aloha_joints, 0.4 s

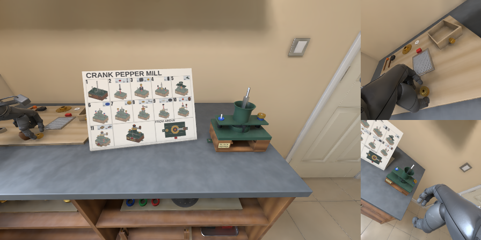R joints 159 62 -85 99 -77 110 -140, 403 -320 304, 0 0 -100, 100 1 0, 36, tips 15 21 124, 23 72 125, 6 72 126, -10 40 66, -21 39 60. L joints 120 59 -98 47 90 -63 4, 654 590 39, 0 0 -100, -96 -27 0, 21, tips 15 -22 124, 15 -72 125, 7 -44 75, -10 -40 66, -22 -39 60. Torso joints 132. Base. Head 0 17. Camera 217 1 366, 85 0 -52, 0 -100 0
[2.096, 1.026, -1.711, 0.820, 1.567, -1.091, 0.071, 0.22, 0.015, -0.022, 0.124, 0.015, -0.072, 0.125, 0.007, -0.044, 0.075, -0.010, -0.040, 0.066, -0.022, -0.039, 0.060, 2.783, 1.082, -1.477, 1.733, -1.350, 1.913, -2.450, 0.37, 0.015, 0.021, 0.124, 0.023, 0.072, 0.125, 0.006, 0.072, 0.126, -0.010, 0.040, 0.066, -0.021, 0.039, 0.060, 0.132, 0.000, 0.000, 0.000, -0.001, 0.297]

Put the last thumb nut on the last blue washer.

[2.079, 1.033, -1.708, 0.825, 1.567, -1.073, 0.071, 0.22, 0.015, -0.022, 0.124, 0.015, -0.072, 0.125, 0.007, -0.044, 0.075, -0.010, -0.040, 0.066, -0.021, -0.039, 0.060, 2.784, 1.081, -1.477, 1.734, -1.350, 1.913, -2.450, 0.37, 0.015, 0.022, 0.124, 0.023, 0.072, 0.125, 0.006, 0.072, 0.126, -0.010, 0.041, 0.065, -0.021, 0.039, 0.060, 0.132, 0.000, 0.000, 0.000, 0.000, 0.299]
